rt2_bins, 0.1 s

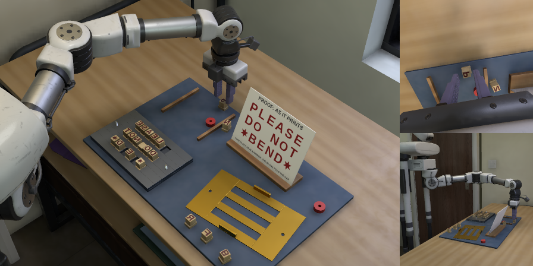R 872 -41 53, 0 0 -100, -14 -99 0, 30. Base. Camera -46 -636 1036, 56 41 -72, 59 -81 0

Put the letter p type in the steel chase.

0 127 128 123 128 128 128 186 128 128 128
